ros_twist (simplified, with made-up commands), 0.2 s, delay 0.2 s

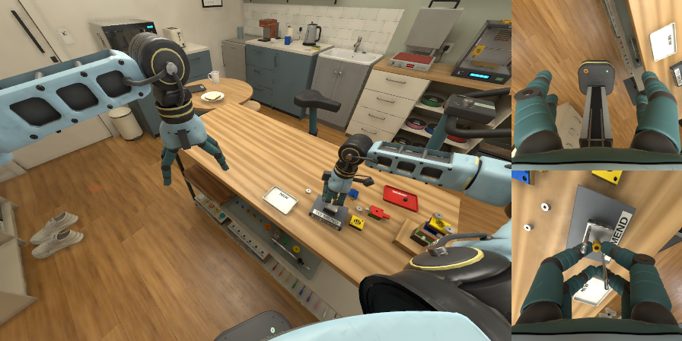R 376 -404 94, 0 0 -100, -82 57 0, 7, tips 19 -11 131, 19 12 131, -19 6 129, -19 -7 129. L 457 -2 312, 0 0 -100, 0 -100 0, 112, tips 19 66 131, 19 -66 131, -19 -66 131, -19 66 131. Base. Camera 129 -31 605, 66 -25 -71, -35 -94 0

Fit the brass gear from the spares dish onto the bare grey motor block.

right_twist: {linear: {x: -0.001, y: 0.001, z: -0.028}, angular: {x: 0.00, y: 0.00, z: 0.00}}
right_gripper: {position: 0.000}
right_thumb: {thumb_x: 0.000, thumb_y: -0.006, thumb_z: 0.003}
right_index: {index_x: 0.000, index_y: 0.005, index_z: 0.000}
right_middle: {middle_x: 0.000, middle_y: 0.005, middle_z: 0.000}
right_ring: {ring_x: 0.000, ring_y: -0.006, ring_z: 0.001}
left_twist: {linear: {x: 0.000, y: 0.000, z: 0.000}, angular: {x: 0.00, y: 0.00, z: 0.00}}
left_gripper: {position: 0.112}
left_thumb: {thumb_x: 0.000, thumb_y: 0.000, thumb_z: 0.000}
left_index: {index_x: 0.000, index_y: 0.000, index_z: 0.000}
left_middle: {middle_x: 0.000, middle_y: 0.000, middle_z: 0.000}
left_ring: {ring_x: 0.000, ring_y: 0.000, ring_z: 0.000}
cmd_vel: {linear: {x: 0.000, y: 0.000}, angular: {z: 0.00}}
